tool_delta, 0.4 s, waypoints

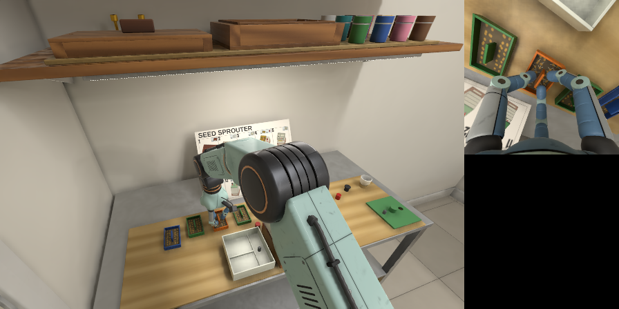R -54 626 513, 6 100 2, -96 7 -29, 22, tips 0 -19 146, 16 9 146, -17 9 147. Base. Head -16 34. Camera 662, 0 56 83, 100 0 0

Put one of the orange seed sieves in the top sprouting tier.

R500500500500500500488t500507500i495497500m507497500 B501501500
